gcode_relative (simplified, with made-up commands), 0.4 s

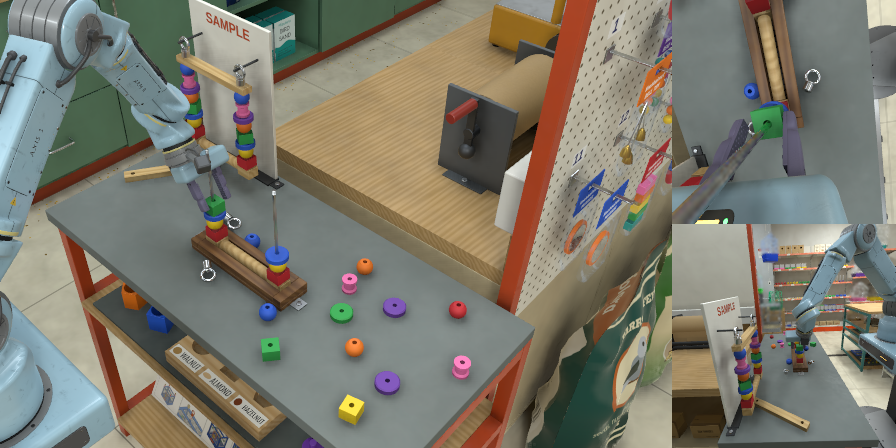R 545 110 120, 0 -50 -87, -100 -1 0, 42. Camera -66 -765 963, 57 51 -65, 68 -73 2

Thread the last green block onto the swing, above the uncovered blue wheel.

G91 G1 X-5.6 Y7.5 Z58.7 A0.2 B-0.3 C-9.2 S41.7
